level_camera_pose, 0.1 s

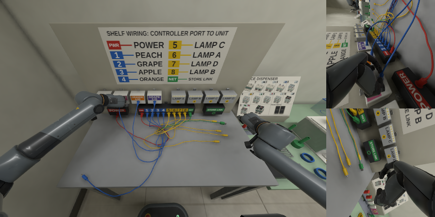R 457 482 357, 52 81 27, -24 -17 96, 16, tips 17 24 108, 26 69 109, 6 43 74, -13 40 66. L -261 458 516, -14 64 75, -99 -9 -11, 1, tips 16 -33 108, 25 -55 109, 6 -45 63, -14 -43 57. Base. Camera 622, 0 70 71, 100 0 0
R614620339552581527476483596016t500500500i500500500m500500500r500500500 L435614379486564575401491489001t500500500i500500500m500500500r500500500 B500500500

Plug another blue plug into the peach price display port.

L435615379486564575401491489000t500501500i500501500
